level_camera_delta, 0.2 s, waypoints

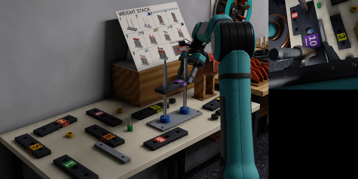R 204 541 1549, -41 81 -42, -66 5 75, 56. Camera 719, -1 35 94, 100 3 0

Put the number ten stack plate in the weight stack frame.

R502556501499500500490
